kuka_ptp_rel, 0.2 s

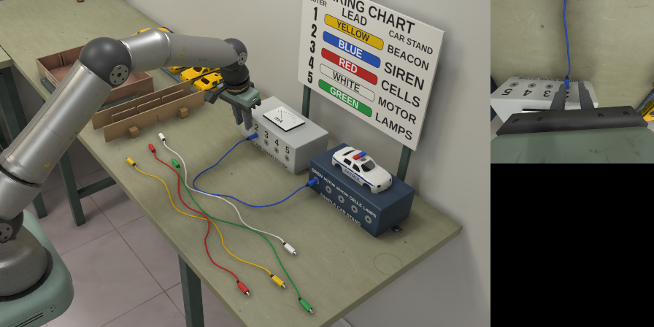R joints 2 43 13 71 -10 56 1, 710 60 92, 19 3 -98, -17 99 0, 24. Torso joints 419. Camera -21 -924 919, 47 63 -62, 80 -60 0

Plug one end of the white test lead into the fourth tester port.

PTP_REL {A1 1.08, A2 -3.33, A3 2.83, A4 6.08, A5 -0.20, A6 -3.58, A7 -6.32}
